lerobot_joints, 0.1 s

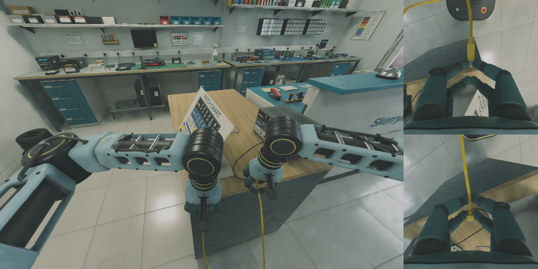R joints 104 54 -95 125 94 -89 -9, 402 -171 951, 10 -2 -99, 18 98 0, 0, tips 19 -4 129, 19 5 130, -19 10 130, -19 -13 131. L joints 90 20 -79 119 92 -100 10, 329 1 959, 5 0 -100, -1 100 0, 1, tips 19 9 130, 19 -8 130, -19 -5 130, -19 5 130. Torso joints 637. Base. Camera 141 1 1352, 80 2 -60, 2 -100 0
{"right_j1.pos": 103.6, "right_j2.pos": 54.4, "right_j3.pos": -95.4, "right_j4.pos": 125.1, "right_j5.pos": 93.6, "right_j6.pos": -89.1, "right_j7.pos": -9.5, "right_grip.pos": 0, "right_thumb_x.pos": 18.8, "right_thumb_y.pos": -3.6, "right_thumb_z.pos": 128.9, "right_index_x.pos": 18.6, "right_index_y.pos": 5.2, "right_index_z.pos": 130.0, "right_middle_x.pos": -18.6, "right_middle_y.pos": 10.2, "right_middle_z.pos": 130.4, "right_ring_x.pos": -18.6, "right_ring_y.pos": -12.7, "right_ring_z.pos": 130.8, "left_j1.pos": 89.7, "left_j2.pos": 19.6, "left_j3.pos": -79.5, "left_j4.pos": 119.0, "left_j5.pos": 91.8, "left_j6.pos": -100.0, "left_j7.pos": 9.7, "left_grip.pos": 1, "left_thumb_x.pos": 18.7, "left_thumb_y.pos": 8.9, "left_thumb_z.pos": 130.0, "left_index_x.pos": 18.6, "left_index_y.pos": -8.5, "left_index_z.pos": 129.8, "left_middle_x.pos": -18.6, "left_middle_y.pos": -4.6, "left_middle_z.pos": 129.9, "left_ring_x.pos": -18.6, "left_ring_y.pos": 5.0, "left_ring_z.pos": 130.0, "t1.pos": 636.9, "forward.pos": 0.0, "left.pos": 0.0, "turn_left.pos": 0.0}

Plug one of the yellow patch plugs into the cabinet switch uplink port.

{"right_j1.pos": 103.6, "right_j2.pos": 54.4, "right_j3.pos": -95.4, "right_j4.pos": 125.1, "right_j5.pos": 93.6, "right_j6.pos": -89.1, "right_j7.pos": -9.5, "right_grip.pos": 0, "right_thumb_x.pos": 18.7, "right_thumb_y.pos": 24.6, "right_thumb_z.pos": 107.5, "right_index_x.pos": 18.6, "right_index_y.pos": -35.6, "right_index_z.pos": 91.1, "right_middle_x.pos": -18.6, "right_middle_y.pos": -33.3, "right_middle_z.pos": 91.5, "right_ring_x.pos": -18.6, "right_ring_y.pos": 32.9, "right_ring_z.pos": 91.9, "left_j1.pos": 89.7, "left_j2.pos": 19.6, "left_j3.pos": -79.4, "left_j4.pos": 119.0, "left_j5.pos": 91.8, "left_j6.pos": -100.0, "left_j7.pos": 9.7, "left_grip.pos": 0, "left_thumb_x.pos": 18.7, "left_thumb_y.pos": -12.9, "left_thumb_z.pos": 117.3, "left_index_x.pos": 18.6, "left_index_y.pos": 23.7, "left_index_z.pos": 106.7, "left_middle_x.pos": -18.6, "left_middle_y.pos": 26.4, "left_middle_z.pos": 106.6, "left_ring_x.pos": -18.6, "left_ring_y.pos": -26.2, "left_ring_z.pos": 106.6, "t1.pos": 636.9, "forward.pos": 2.5, "left.pos": -8.2, "turn_left.pos": 0.6}
